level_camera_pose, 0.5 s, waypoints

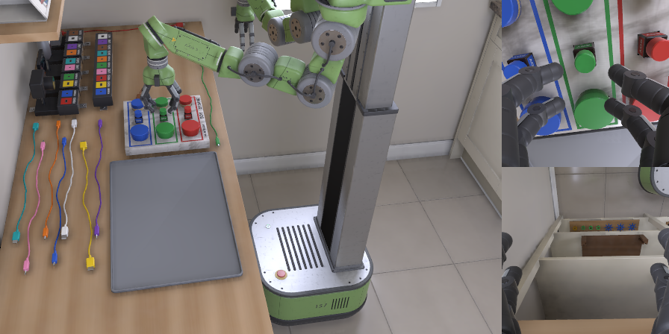R 5 1141 2058, 0 100 0, 17 0 -98, 126, tips 18 -74 147, 18 74 147, -18 74 147, -18 -74 147. L -247 1063 1486, 0 100 0, 100 0 -1, 40, tips 18 28 146, 18 -28 146, -18 -28 146, -18 28 146. Base. Camera 1157, 2 66 75, 100 -3 0
R501785765500600500517500402126t500500500i500500500m500500500r500500500 L438766622500600500600500499040t500500500i500500500m500500500r500500500 B500500500

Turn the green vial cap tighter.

L438772622500600500600500499010t500488500i500512500m500512500r500488500
